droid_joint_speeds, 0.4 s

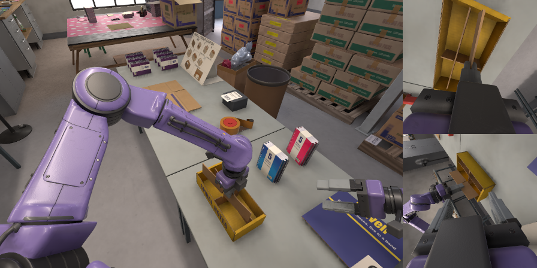R joints 89 60 78 92 -10 -66 22, 532 -158 203, 0 87 -50, 0 -50 -87, 78. L joints 119 24 46 104 -50 -66 -35, 471 101 120, 0 0 -100, -89 45 0, 2. Torso joints 758. Base. Head 26 43. Camera 125 36 700, 66 32 -68, 44 -90 0

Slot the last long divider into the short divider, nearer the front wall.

[0.00, 0.00, 0.00, 0.00, 0.00, 0.00, 0.00, 0.17, -0.06, 0.02, 0.01, 0.01, -0.08, 0.01, -0.26, 0.97, 0.000, 0.000, 0.000, 0.000, 0.00, 0.00]
